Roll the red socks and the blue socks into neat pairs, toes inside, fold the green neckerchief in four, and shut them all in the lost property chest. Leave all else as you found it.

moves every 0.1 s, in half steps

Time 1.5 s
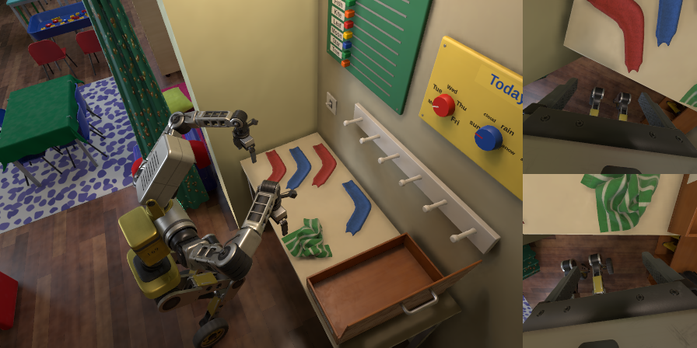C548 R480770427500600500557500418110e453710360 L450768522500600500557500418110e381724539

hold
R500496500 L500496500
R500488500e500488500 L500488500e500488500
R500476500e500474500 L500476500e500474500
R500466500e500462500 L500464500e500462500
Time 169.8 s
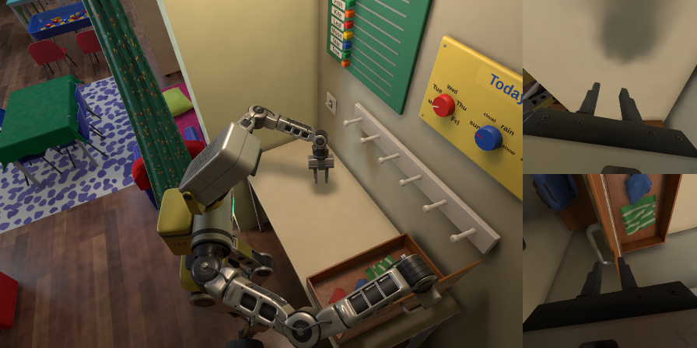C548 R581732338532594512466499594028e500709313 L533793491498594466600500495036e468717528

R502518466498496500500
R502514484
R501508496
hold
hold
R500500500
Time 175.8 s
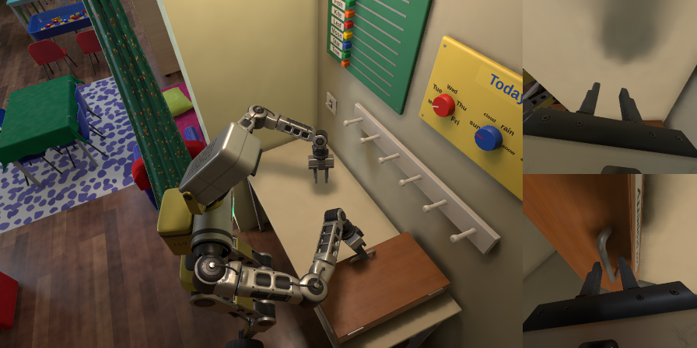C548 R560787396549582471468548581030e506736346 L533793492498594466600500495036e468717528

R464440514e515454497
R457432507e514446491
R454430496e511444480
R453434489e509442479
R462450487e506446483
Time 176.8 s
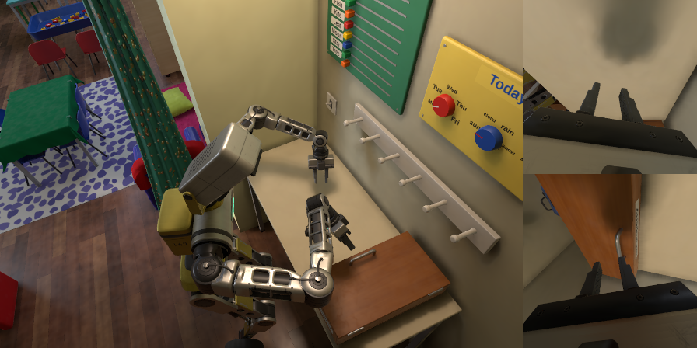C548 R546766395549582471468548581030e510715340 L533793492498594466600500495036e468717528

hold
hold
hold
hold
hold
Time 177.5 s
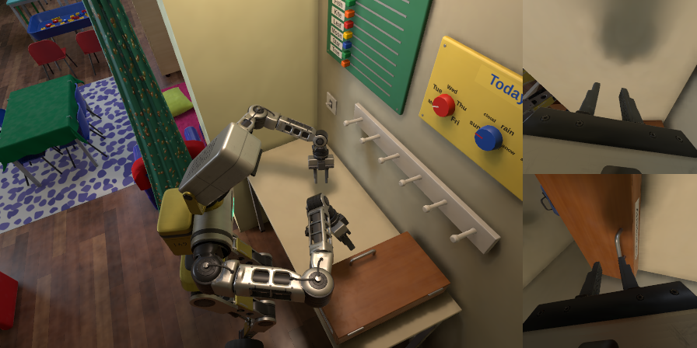C548 R546766395549582471468548581030e510715340 L533793492498594466600500495036e468717528

done
